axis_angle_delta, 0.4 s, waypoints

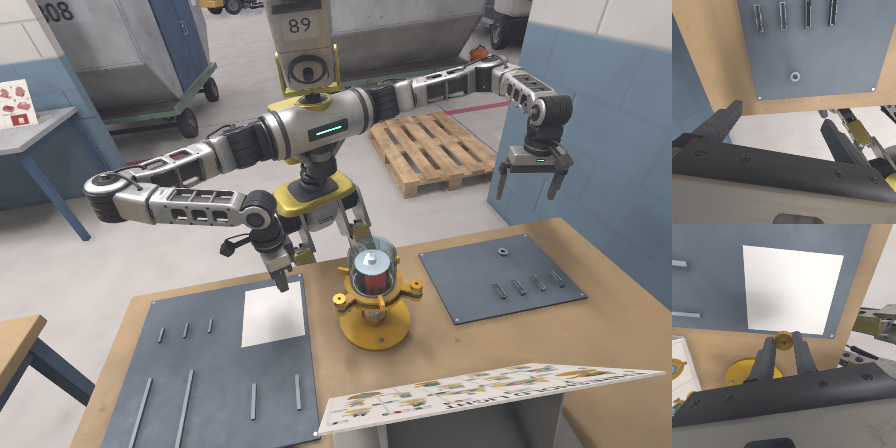R 318 -268 110, 0 0 -100, -100 4 0, 25. L 466 347 178, 0 0 -100, -62 -79 0, 110. Base. Camera 850 -358 676, -71 33 -63, 49 87 -10

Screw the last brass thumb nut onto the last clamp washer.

right position: 2.5 10.2 5.2; rotation: 0.00 0.01 1.00 28.0; gripper: 0.0
left position: 0.0 0.0 0.0
base: 0.0 0.0 0.0
